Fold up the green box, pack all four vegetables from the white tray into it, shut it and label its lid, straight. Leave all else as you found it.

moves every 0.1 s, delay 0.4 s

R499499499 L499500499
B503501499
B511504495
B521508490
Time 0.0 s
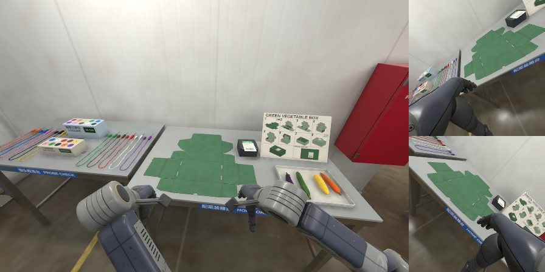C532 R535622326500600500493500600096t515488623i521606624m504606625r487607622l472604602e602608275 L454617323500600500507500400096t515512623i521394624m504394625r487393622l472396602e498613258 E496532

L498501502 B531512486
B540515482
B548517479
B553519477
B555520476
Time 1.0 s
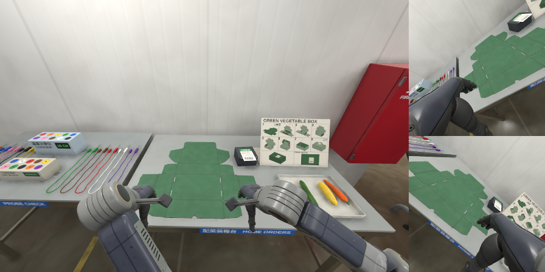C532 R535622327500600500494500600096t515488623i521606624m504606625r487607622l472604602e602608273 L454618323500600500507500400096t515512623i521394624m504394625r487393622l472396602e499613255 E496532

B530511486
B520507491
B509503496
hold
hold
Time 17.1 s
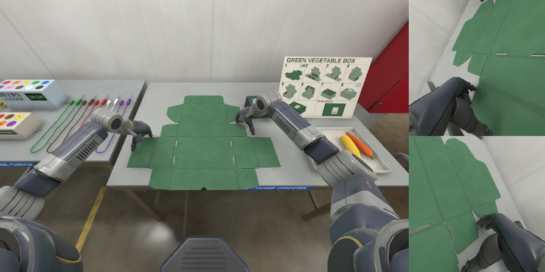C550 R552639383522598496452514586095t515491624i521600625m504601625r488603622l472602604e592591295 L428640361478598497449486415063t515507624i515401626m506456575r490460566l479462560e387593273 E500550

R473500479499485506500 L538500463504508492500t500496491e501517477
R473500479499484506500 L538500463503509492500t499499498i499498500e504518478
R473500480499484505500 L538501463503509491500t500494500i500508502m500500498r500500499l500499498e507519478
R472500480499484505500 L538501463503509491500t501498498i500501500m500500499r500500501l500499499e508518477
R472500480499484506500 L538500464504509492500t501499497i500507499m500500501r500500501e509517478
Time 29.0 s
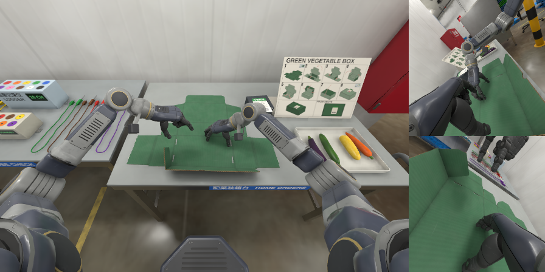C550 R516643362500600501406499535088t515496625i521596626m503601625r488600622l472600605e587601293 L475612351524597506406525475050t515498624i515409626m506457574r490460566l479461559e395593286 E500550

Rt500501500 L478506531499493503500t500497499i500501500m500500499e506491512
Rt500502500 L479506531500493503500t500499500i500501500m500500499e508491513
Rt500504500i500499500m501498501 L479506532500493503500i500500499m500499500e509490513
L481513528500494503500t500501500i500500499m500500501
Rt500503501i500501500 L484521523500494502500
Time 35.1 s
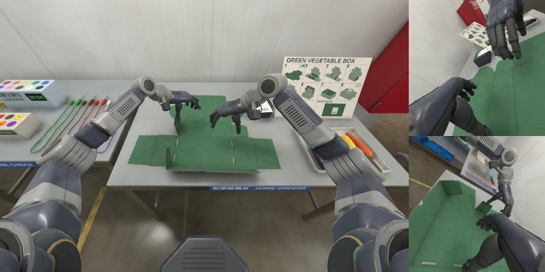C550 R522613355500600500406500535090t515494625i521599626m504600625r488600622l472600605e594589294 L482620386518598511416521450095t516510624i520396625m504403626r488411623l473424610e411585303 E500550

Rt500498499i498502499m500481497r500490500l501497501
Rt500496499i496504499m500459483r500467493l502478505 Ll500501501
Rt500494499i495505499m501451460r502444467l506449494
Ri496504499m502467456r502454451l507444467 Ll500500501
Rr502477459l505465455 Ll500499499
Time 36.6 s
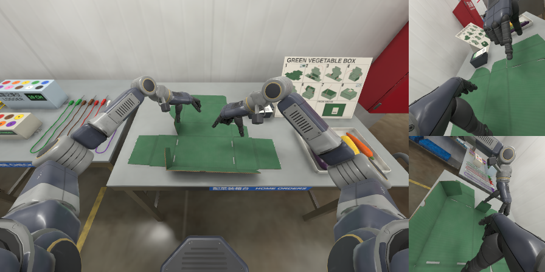C550 R524613350498600502409497541072t515488623i515605624m506544575r490540569l478539560e598592288 L483618379515599508413517454094t515509624i521402627m504398625r488397622l473402606e409584302 E500550

R515498463504513506500e500524448 L502533479498504503500t500507499i500498499m500501500
R514502466503512505500e490526447 L501544490499502501500t500501500i500497499
R512509471502510504500e480527448 L500545496t500494500i500499499m500502500
R508519481502507503500e474526453 L500540499t500483501i500503500m500505500
R505529493e472522461 L500534500t500483501i500504501
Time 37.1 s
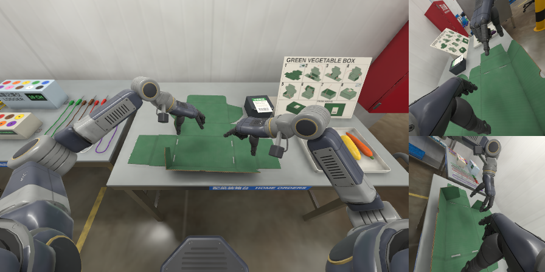C550 R532610331487598512423482561072t515488623i515605624m506544575r490540567l478539560e604606264 L485617355501600501405501469084t515500626i521402627m504401625r488400622l473403606e402581299 E500550

R503533504500501500500e476514475 L500527500t500491500
R502532511e485508488 L499520500t500518498i501491497m500495500
R501525516500499500500 L499514499500500501500t500521497
R501518521500498500500 Lt500523497i500492498
R498512523500494500500 L495514499t501524496i500493498
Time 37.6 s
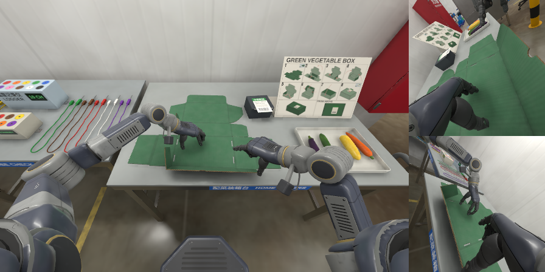C550 R537618319483596520435474571072t515488623i515605624m506544575r490540566l478539560e592621236 L485639353500600500404500471066t515488627i520410628m504405625r488400622l472403606e404592295 E500550

R493505523500489500500 Lt501517496i500493498
R489500522500486500500 Lt500501500
R486499521500485500500 Lt500490503i500498500m500505502
R481499518500486500500t500501501 Lt500476504i500506501m500508502
R476499514501486500500 Lt501462503i499514503m500512502
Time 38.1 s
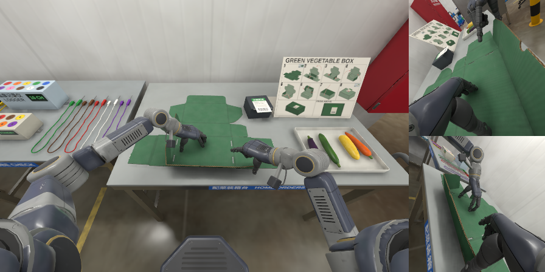C550 R537630329482596519432474568073t515487623i515605624m506544575r490540566l478539560e590623239 L486643354501600501404501471092t515508624i521402627m504399624r488400622l472402606e404594295 E500550

R472500510501486500500t500503501 Lt501461502i499514502m499513501
R470500505500485500500 Lt501468502i499510502m499512501
R469500499500485500500 Lt501476501i500506501m500505501
R469500493500486500500t500504501e495494521 Lt501486500i500503501m500499501
R471500487500486501500e495495517 Lt500494500i500499500m500497501
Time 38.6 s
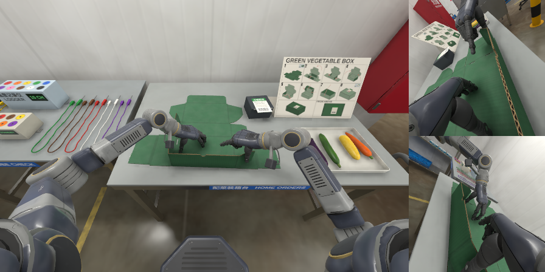C550 R529630339478597513416474548074t515485622i515605624m506544575r490540566l478539560e597615259 L486643354501600501404502471090t515506625i521403627m505398624r488400622l472402606e404594295 E500550

R474500483500486500500 Lt500499499i500496499m500496500
R477500480500487500500 Lt500502499i500496499m500495500
R481500477500488500500t501502501 Lt500504499i500495498
R486500478500491500500t502502501 Lt500506499i500495498
R490500482 Lt500506500i500495498m499494501
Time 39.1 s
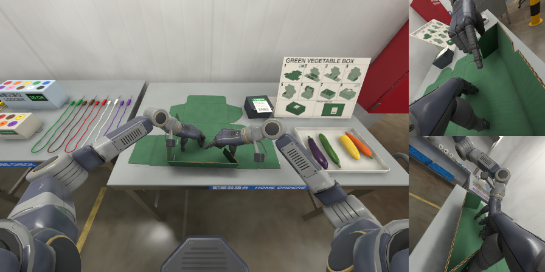C550 R513630337475597506406474522072t514488623i515605624m506544575r490540566l478539560e595611273 L485642354499600500404499470071t515494627i521407628m504408625r488400622l472402606e404593296 E500550

R495500489t502501500 Lt500507500
R498500496t502500500 Li500494498
R505494508499503500500 Lt500508499i500493498m500495500
R514484522499507500500t503499500e507489508
R520476528500510500500e511485509
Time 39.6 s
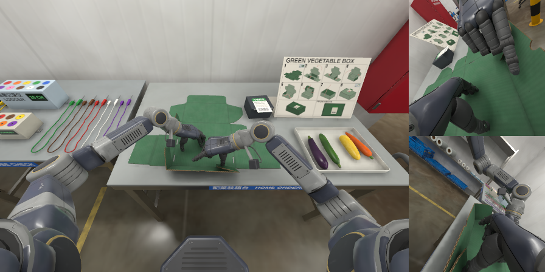C550 R503630326474597502403474504070t514489623i515605624m506544575r490540566l478539560e592612275 L486642354499600500404500470073t515496626i521408628m504407625r488400622l472402606e404593296 E500550

R523471526500511500500e512485507
R525468521500512500500t499499500e513486504
R525467516500512500500e513485502
R518476510500508500500e510489501
R508489505
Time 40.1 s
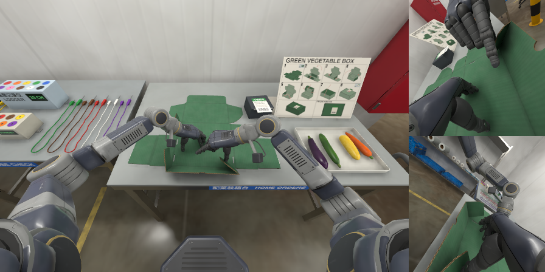C550 R508624332474597504404474513071t516489623i515605624m506544575r490540566l478539560e595608277 L486642354499600500404499470075t515497626i521408628m504405625r488400622l472402606e404593296 E500550

R501498501500501500500 Lt500504499i500494498
R498500500 Lt500503499i500495498
hold
hold
Lt500504500i500494498
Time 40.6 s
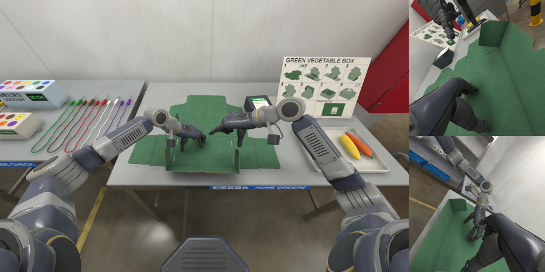C550 R519610340475597508408474529072t516488623i515605624m506544575r490540566l478539560e600602278 L486642354500600501404500470077t515498626i521408628m504403625r488400622l472402606e404593296 E500550

Lt500505500
R499501501
Lt500506499
Lt500502499i500495498m500499501
R499500501 Lt500499500i500497499
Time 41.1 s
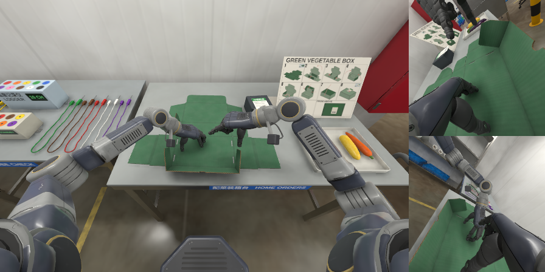C550 R519610340475597508408474529072t516488623i515605624m506544575r490540566l478539560e600602278 L486642354500600501404500470078t515498626i520408628m504403625r488400622l472402606e404593296 E500550

hold
R501501503t500507501i500496501 Lt500501500i500495499
R509503513500503499500t500514501i500489501 Lt500502499i501495498
R516504522499505498500t500515501i500487501
R519505526499505498500i500487495 Li500496498
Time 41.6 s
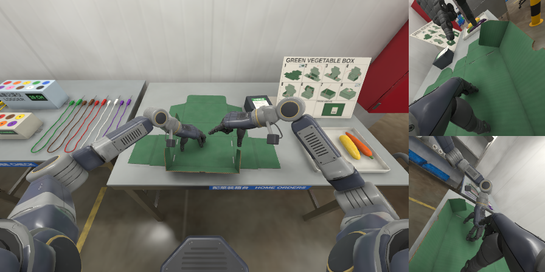C550 R519610340475597508408474529072t516488623i515605624m506544575r490540566l478539560e600602278 L486642354500600501404500470077t515498626i520408628m504403625r488400622l472402606e404593296 E500550

R519505527499506498500i500487487 Lt500503500i500495498
R519505527499506498500i501488483 Lt500504500i500494498m500498500
R519505527499506497500t499499497i500497492e502489508
R519505527499506497500t500504493i500497495e502488509 Lt500505499
R519505527499506498500t500510485e499490509 Li500493498
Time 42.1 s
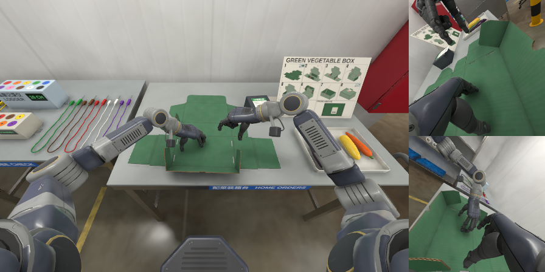C550 R526612350478597508410476536046t516505627i515587622m506544575r490540566l478539560e600600280 L486642354500600501404500470078t515499625i521408628m504403625r488400622l472402606e404593296 E500550

R518505526499505498500t500511484
R518504526500505498500t500510497i501494498m500500499r500500499l501500499
R519505526500506498500t499496503i500500499 Lt500506500
R519506526499506497500t500498500i500500499
R517510524499505497500t500499495i499503501 Lt500506499
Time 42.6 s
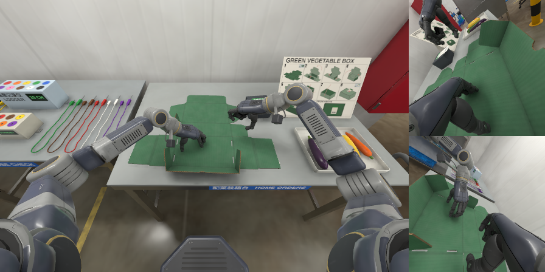C550 R537615363482598508413481545035t516510618i516578608m506544575r490540566l478539560e600596284 L486642354500600501404500470078t515499625i521408628m504403625r488400622l472402606e404593296 E500550

R514515522500505498500m500500501 Lt500501499i500495498
R513520519500504499500t501501496 Lt501495500i500498499m500500501
R511523515500503499500t500501498 Lt501490501i500500499m500502501
R506527509500502499500e495504502 Lt501492501i500499499
R502530503500501499500e496508499 Lt500495501i500497499m500501501
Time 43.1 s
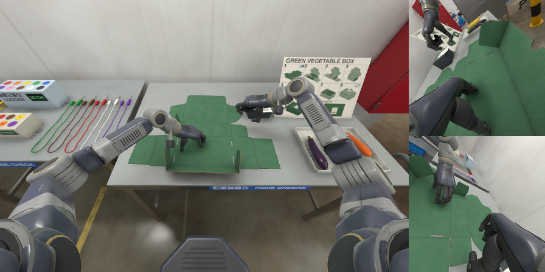C550 R548620378487599508418485555030t516515610i516577607m506544574r490540566l479539559e598591290 L486643354500600501404501470083t515502625i520407628m504402624r488400622l472402606e404594295 E500550

R500531500e495511497 Lt500497501m500500501
R499529500 Lt500498501i500495499
R499527500 Lt500499500i500495498
R499525500 Lt500497500i500496498
R499520500 Lt500494501i500499499m500501501
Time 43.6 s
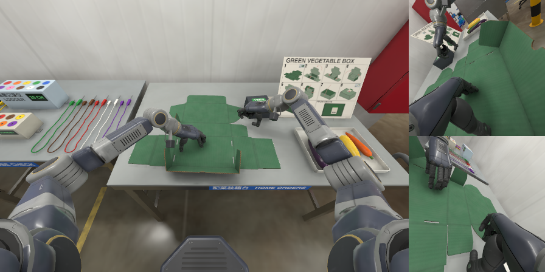C550 R553632383489599508420487558029t516517607i516577608m506544575r490540566l479539559e595593292 L486643354500600501404501471083t515503625i520408628m504402625r488400622l472402606e404594295 E500550

R498514500 Li500498499
R493508501 Lt500495501i500497499m500500501
R489505500
R490502500 L498512498t501494501m500501501
R492497500t502500500 Li501498499
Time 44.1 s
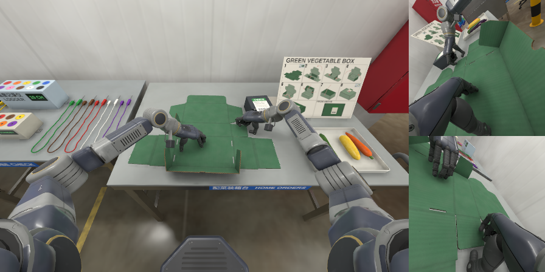C550 R552647383489599508420487558029t516517607i516577608m506544575r490540566l479539559e591599291 L486643354501600501404501470082t515503625i520408628m504402625r488400622l472402606e404594295 E500550

R492493500 Li501498499
R491487499t504501499 Li500497499
R489482499t504503499
R487479500t505503498e504491504
R482476500t506503498
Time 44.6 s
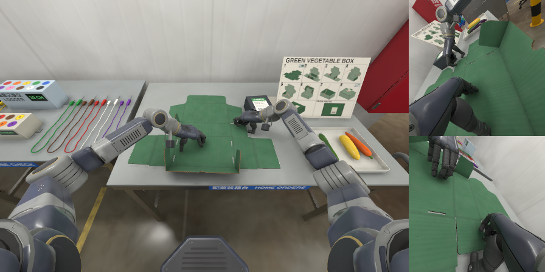C550 R550646384490599508420487558031t513515608i516577608m506544575r490540566l479539559e590599292 L485643354501600501405501470082t515503625i521408628m504403625r488400622l472402606e404594295 E500550

R477475499t507504498
R471477499t507503498
R466482500
R463489500t506501499 Lt501494501
R463496500
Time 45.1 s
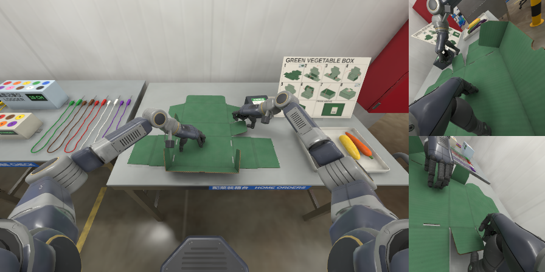C550 R546635384490599508420487558030t513515607i516577608m506544575r490540566l479539559e592595293 L485642354501600501405501470082t515503625i520409628m504404625r488400622l472402606e403594295 E500550

R465503500t503497500e488499508
R467509500t501496501e488500507
R472513500t500496501
R476515500t499497501
R480519500t498498500
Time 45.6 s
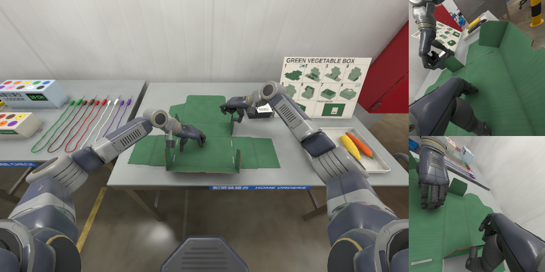C550 R531627385490599508420487558025t519520605i516577608m506544575r490540566l479539559e588592298 L486642354501600501405501470082t515503625i520408628m504403625r488400622l472402606e404594295 E500550

R483521500t498498500
R487520501t498499500
R490518501t498499500
R494517500
R497511500t498500499
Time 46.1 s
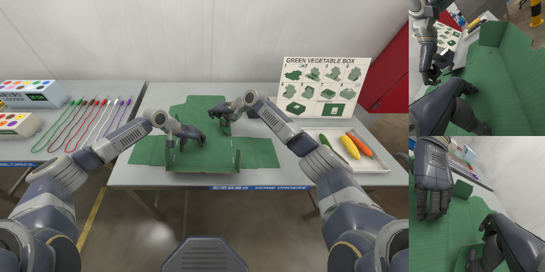C550 R516635385489599508420487558029t518516607i516577608m506544575r490540566l479539559e582594301 L486642354501600501405501470082t515503625i520408628m504403625r488400622l472402606e404594295 E500550

R503491500501500502500
R509471500502500503500e514492499
R512462500502500503500
R513462499502500503500
R513463499502500503500t501500500
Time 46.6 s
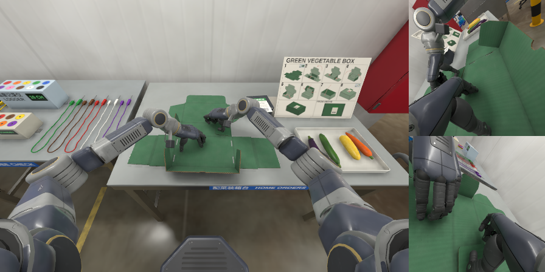C550 R512643385489599508420486558030t516516607i516577608m506544575r490540566l479539559e577597301 L486643354501600501405501470082t515503625i520408628m504403625r488400622l472402606e404594295 E500550

R513467499501500502500
R507481500
hold
hold
R500501500
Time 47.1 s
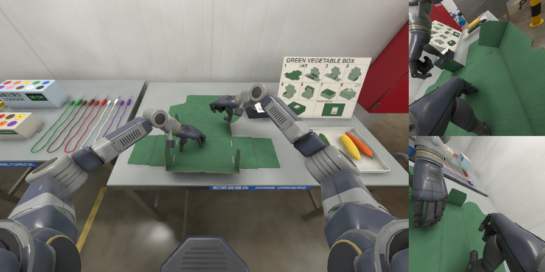C550 R519622385484598513421479557029t516516607i516577608m506544575r490540566l479539559e585593300 L486642354501600501405501470082t515503625i520408628m504403625r488400622l472402606e404594295 E500550

hold
hold
R501500500
hold
hold
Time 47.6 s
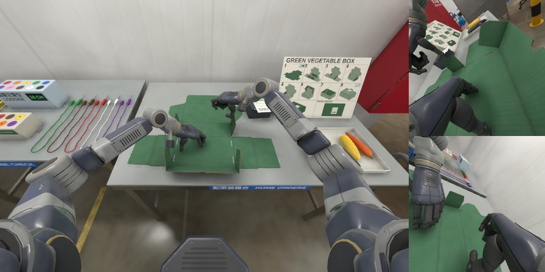C550 R520619385483598512421479557029t516516607i516577608m506544575r490540566l479539559e586591300 L486642354501600501405501470082t515503625i520408628m504403625r488400622l472402606e404594295 E500550

R503500498
R518499486500499499500e516502488
R534497474499499499500e528505477
R542496469499499499500
R543496468498498498500
R542496468498498498500
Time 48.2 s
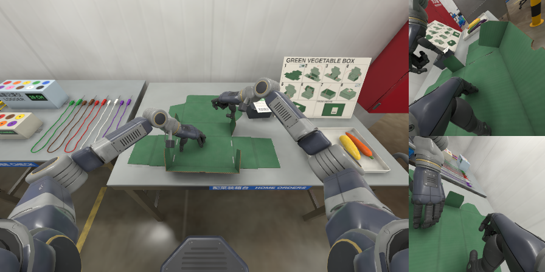C550 R521619385483598512421479557029t516516607i516577608m506544575r490540566l479539559e587591299 L486642354501600501405501470082t515503625i520408628m504403625r488400622l472402606e404594295 E500550

R541496468498498498500e523504470
R542496468498498498500e521502470
R543497469498498498500e518502470
R545502474498498498500e514503472
R546510480e510504475
